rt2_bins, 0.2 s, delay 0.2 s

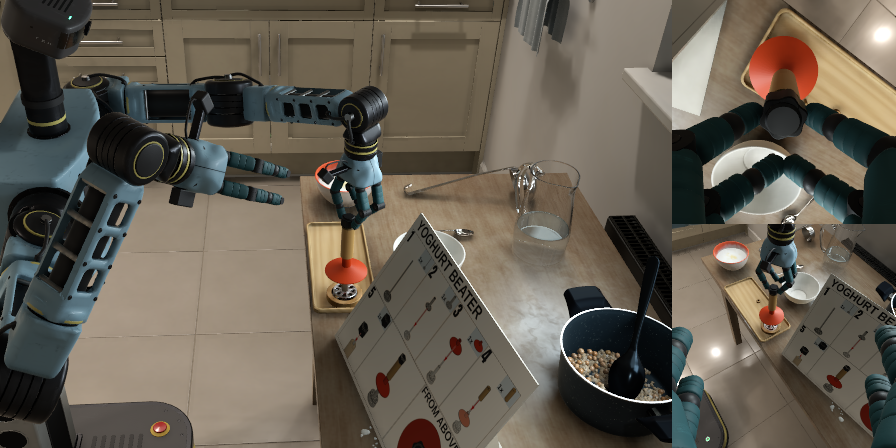R 370 -268 1215, 52 64 -57, 81 -57 11, 112, tips 19 -66 131, 19 66 131, -19 66 131, -19 -66 131. L 579 17 950, -1 0 -100, -54 84 0, 23, tips 19 19 131, 19 -20 131, -19 -7 126, -19 7 126. Base. Camera 403 -1181 1778, 9 81 -58, 100 -9 3

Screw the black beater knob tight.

0 128 128 128 128 128 128 0 128 128 128 128 128 128 128 128 128 128 128 128 129 125 127 128 128 84 238 128 129 129 128 126 129 128 127 128 128 129 129 128 128 128
